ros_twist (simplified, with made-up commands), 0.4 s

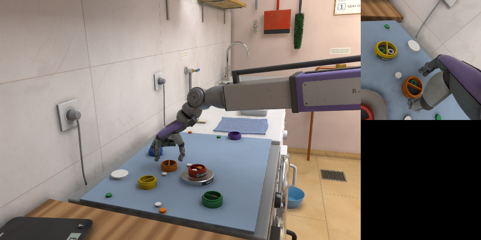R 783 112 904, 0 0 -100, 88 47 0, 65, tips 15 8 122, 24 88 123, 6 88 123, -9 32 79, -18 32 70. Base. Camera 188 813 1307, 58 -76 -28, -80 -60 -4

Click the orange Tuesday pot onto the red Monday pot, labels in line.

twist: {linear: {x: -0.002, y: -0.001, z: -0.048}, angular: {x: -0.01, y: -0.02, z: 0.00}}
gripper: {position: 0.065}
thumb: {thumb_x: 0.000, thumb_y: 0.000, thumb_z: 0.000}
index: {index_x: 0.000, index_y: 0.000, index_z: 0.000}
middle: {middle_x: 0.000, middle_y: 0.000, middle_z: 0.000}
ring: {ring_x: 0.000, ring_y: 0.000, ring_z: 0.000}
little: {little_x: 0.000, little_y: 0.000, little_z: 0.000}
cmd_vel: {linear: {x: 0.000, y: 0.000}, angular: {z: 0.000}}
